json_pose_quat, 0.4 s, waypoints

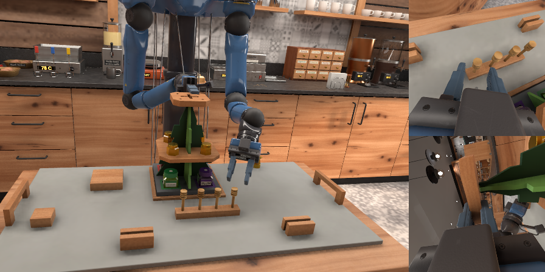R 494 -46 312, 100 1 0, 0 0 -100, 18. L 715 58 117, 68 -39 -62, -50 -87 0, 42. Base. Camera 1493 -255 541, -91 23 -34, 22 97 8
{"right": {"position": [0.494, -0.046, 0.312], "rotation": [0.500, -0.503, 0.499, -0.498], "gripper": 0.018}, "left": {"position": [0.715, 0.058, 0.117], "rotation": [0.112, 0.870, -0.232, 0.420], "gripper": 0.042}, "base": [0.000, 0.000, 0.000]}

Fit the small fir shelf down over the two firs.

{"right": {"position": [0.494, -0.046, 0.305], "rotation": [0.501, -0.502, 0.498, -0.499], "gripper": 0.000}, "left": {"rotation": [0.112, 0.870, -0.231, 0.421]}}
